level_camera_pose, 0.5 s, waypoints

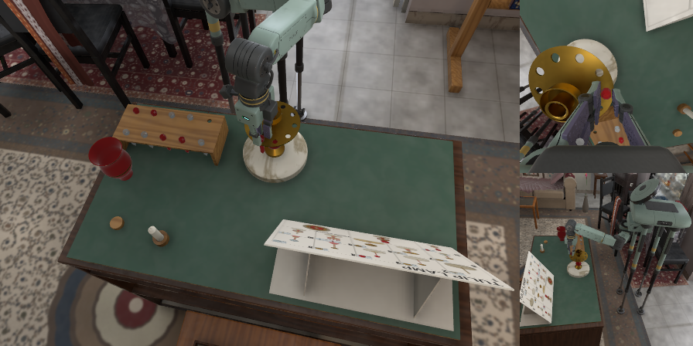R -64 729 503, -1 100 0, -48 0 -87, 19. Base. Camera 920, -8 88 48, 100 9 0
R484682376499600500452500413019 B500500500

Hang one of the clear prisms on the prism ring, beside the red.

R484679376499600500451500413024
